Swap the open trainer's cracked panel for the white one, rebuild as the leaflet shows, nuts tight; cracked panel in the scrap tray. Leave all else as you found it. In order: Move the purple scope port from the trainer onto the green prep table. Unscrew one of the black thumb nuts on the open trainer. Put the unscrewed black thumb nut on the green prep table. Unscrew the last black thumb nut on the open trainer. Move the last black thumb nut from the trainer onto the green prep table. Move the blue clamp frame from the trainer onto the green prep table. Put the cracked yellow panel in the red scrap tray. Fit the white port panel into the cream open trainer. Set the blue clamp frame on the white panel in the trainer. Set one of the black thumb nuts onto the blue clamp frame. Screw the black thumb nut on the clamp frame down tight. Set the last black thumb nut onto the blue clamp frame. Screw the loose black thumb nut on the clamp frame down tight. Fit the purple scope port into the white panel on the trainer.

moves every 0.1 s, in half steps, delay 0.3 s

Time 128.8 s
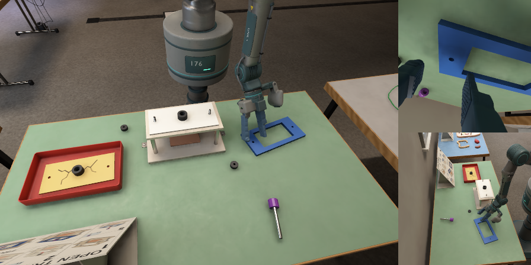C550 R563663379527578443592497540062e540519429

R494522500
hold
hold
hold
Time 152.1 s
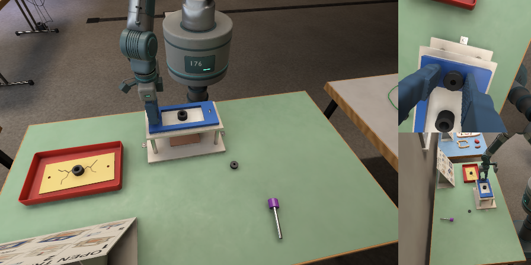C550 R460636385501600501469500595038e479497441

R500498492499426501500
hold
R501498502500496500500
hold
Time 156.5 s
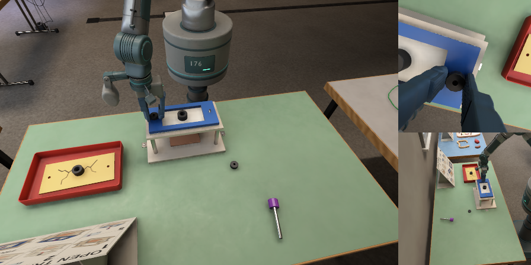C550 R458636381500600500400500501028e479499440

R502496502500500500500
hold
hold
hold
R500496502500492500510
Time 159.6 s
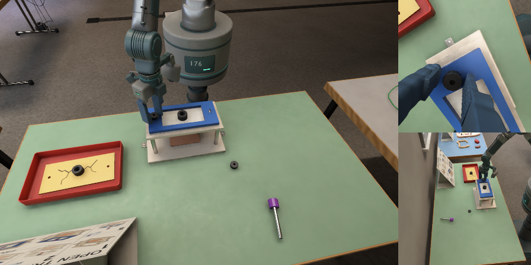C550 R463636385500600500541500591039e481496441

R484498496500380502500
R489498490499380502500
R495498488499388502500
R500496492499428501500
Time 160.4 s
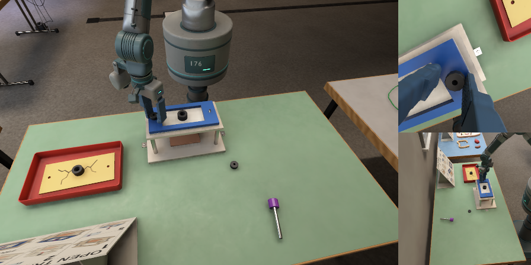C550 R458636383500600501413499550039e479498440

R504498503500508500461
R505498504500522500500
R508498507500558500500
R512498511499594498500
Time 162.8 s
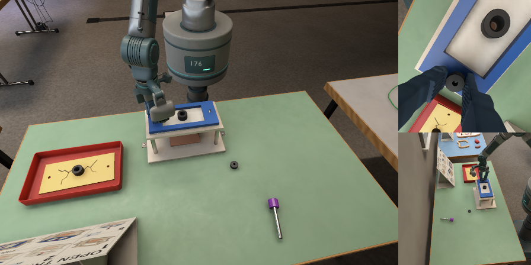C550 R462636378500600501527501404028e481500438

R489498510500618500500
R490498512500620500500
R492496514500620500500
R495496515501620501500
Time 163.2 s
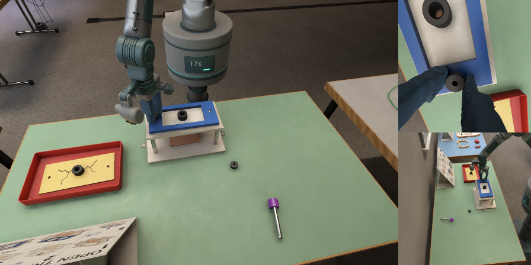C550 R460637378500600500447501415028e479500438

R498496518502618501500
R501496518502612501500
R502496513502572500500
R502496508502530500500
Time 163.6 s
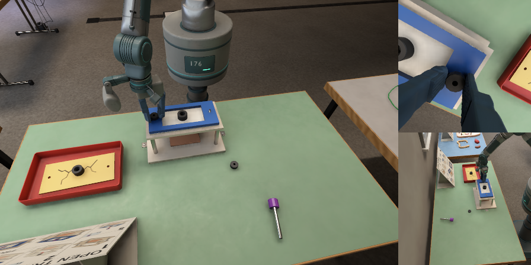C550 R458637380500600500402500482028e479499439

hold
R503496504500500500500
hold
hold
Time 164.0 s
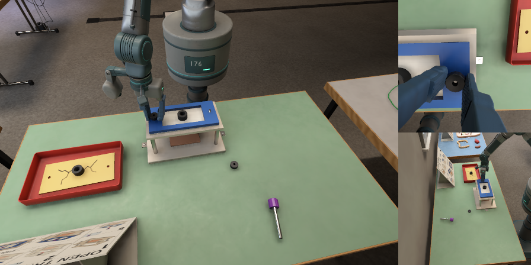C550 R458637381500600500401500515028e479499440

R500496502500490500510
R500496500500476500500
R499496496500440500500
R501498488500406500500
R505498484500384500500
R509498486500380500500
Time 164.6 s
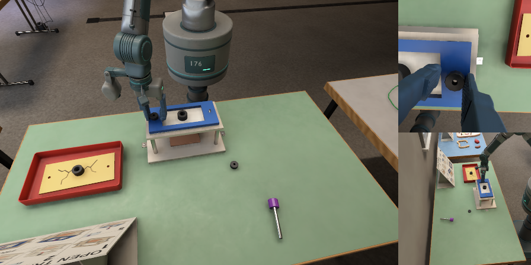C550 R458636381500600500400500497039e478499440

R514496489497380501500
R514498491497380500500
R516498494498380501500
R519498496500380500500
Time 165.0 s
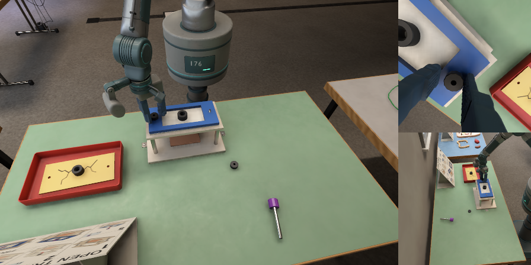C550 R459637378500600501434500425039e479500438

R521496502500382500500
R521496506500382500500
R517496510500380500500
R515498511500380500500
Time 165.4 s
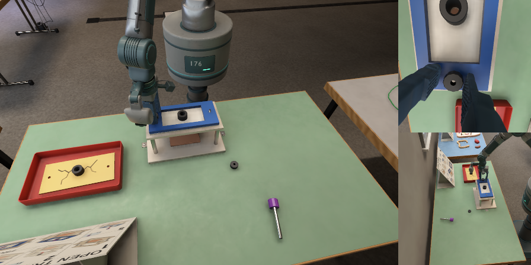C550 R462637377500600500511500401039e481500437

R512498514500380500500
R512498516500380500500
R508496519500380500500
R504496520500382500500
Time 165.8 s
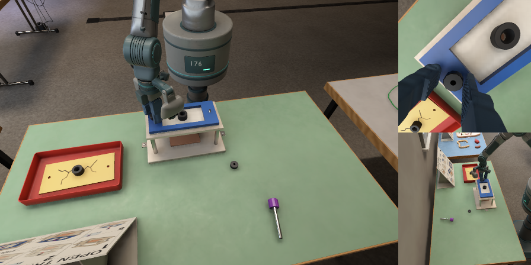C550 R465637379500600500581500442039e482499438

R500498520500382500500
R496498518500380500500
R494498519500380502500
R490498517499380502500
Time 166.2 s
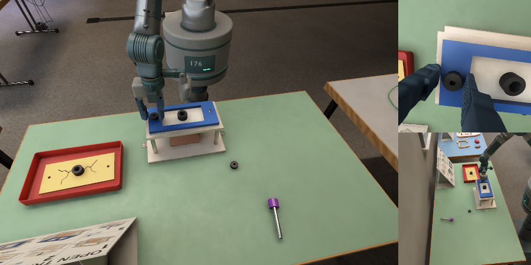C550 R466636382500600500598500521039e483497440

R488496513500380500500
R485496510501380501500
R485498506501380502500
R484498503501380502500
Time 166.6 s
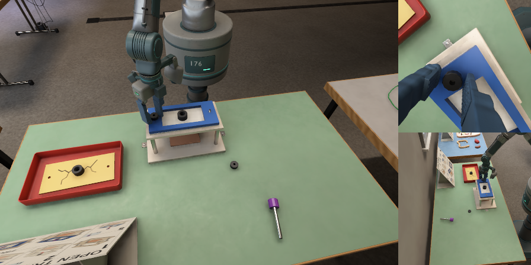C550 R464637385500600500550500587039e481496441

R484498498500382500500
R484496496500382500500
R489496490499380502500
R494498487499388502500
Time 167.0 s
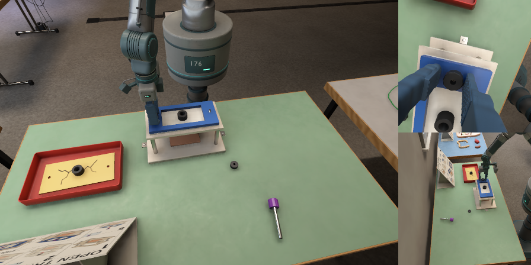C550 R460637385500600501469499595039e480497441

R500498492499426501500
hold
hold
hold
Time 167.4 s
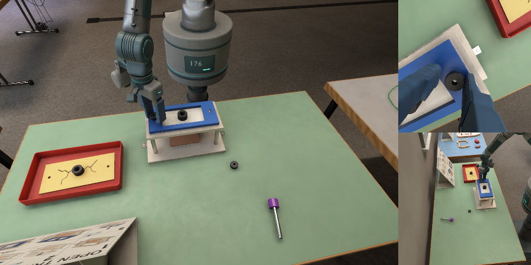C550 R458637383500600501414500551039e479498440

R504498503500508500461
R505498504500522500500
R508498507500558500500
R511498510500594500500
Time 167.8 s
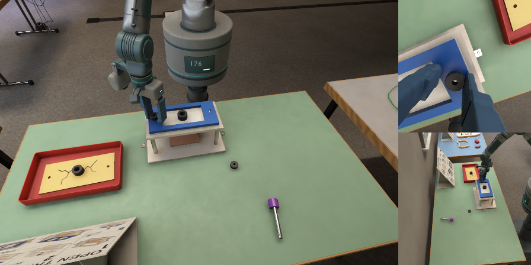C550 R458636383500600500414500551039e479498440

R516498510499616498500
R516498508498620499500
R518498505501620498500
R518496503501620498500
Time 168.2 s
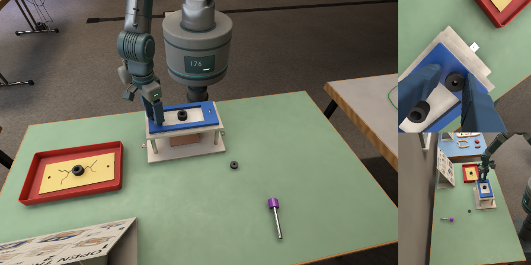C550 R460637384499600500454500589029e480497441

R518496499498620498500
R516496498500620498500
R515496494499620498500
R514496491499618498500
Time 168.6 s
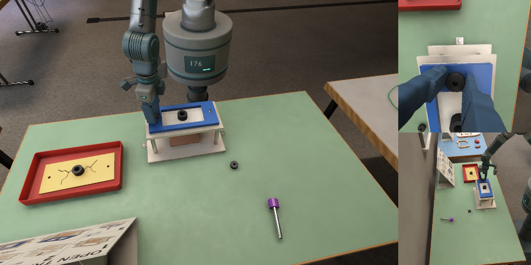C550 R463637384499600501535500594028e481497441

R510496490499618499500
R508496488498620499500
R505496487498620499500
R502496488498620500500
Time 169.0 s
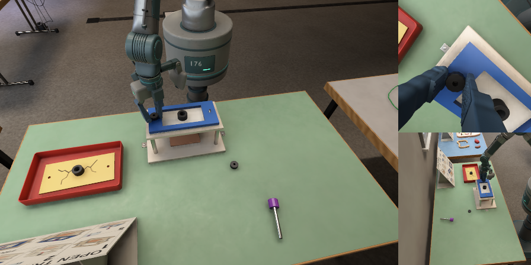C550 R465637382499600501593500537028e482498440

R498496488498620500500
R495496489498620500500
R494496492498620501500
R491496495498620501500
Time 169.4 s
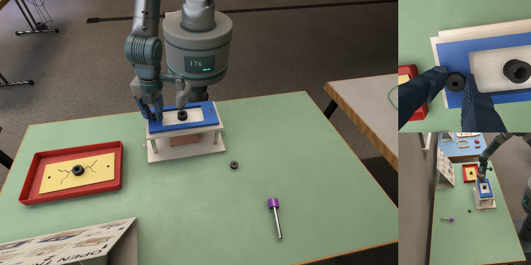C550 R465637379500600501590501456028e482499438

R490496497497620500500
R488496498497620501500
R487496502499620502500
R488496505500620500500
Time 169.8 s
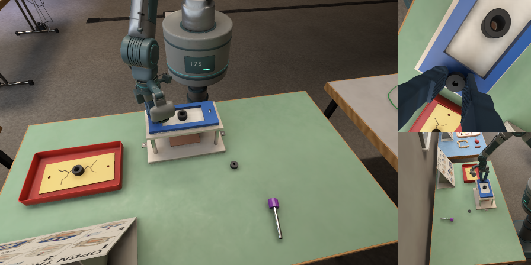C550 R462637378500600501527501404028e481500438

R489496510500618500500
R490496512500618500500
R492496514500620500500
R495496515500620500500
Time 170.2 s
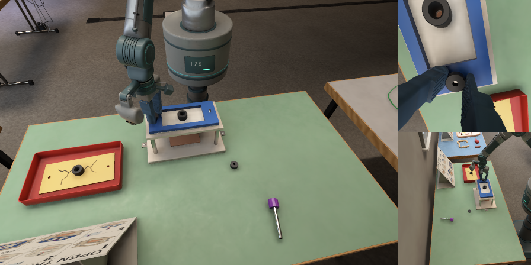C550 R460637378500600500447500415028e479500438

R498496518502620501500
R499496517502612501500
R502496513502572500500
R502496508502530500500
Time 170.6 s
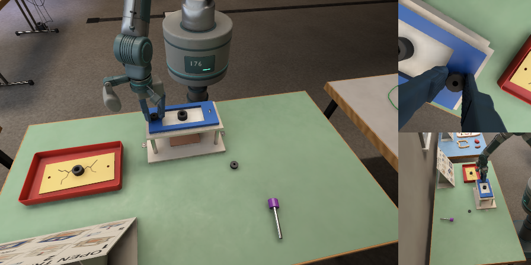C550 R458637380500600500402500482028e479499439

hold
hold
R500496502500490500510
R500496500500476500500
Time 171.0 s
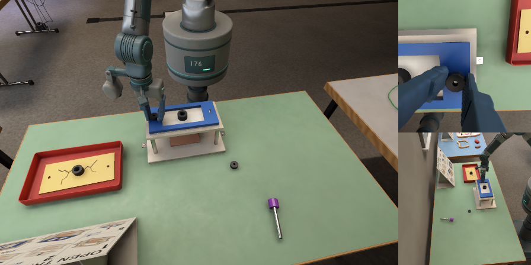C550 R458637381500600500401500515028e479499440

R497496494500438500500
R499496490500402500500
R505498484500380500500
R510498484500376502500
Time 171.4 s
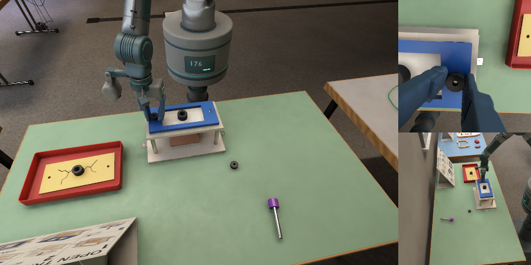C550 R458637381500600500400500496038e478499439

R515498487499374502500
R516496492500374500500
R517498496500376500500
R520498499500376500500
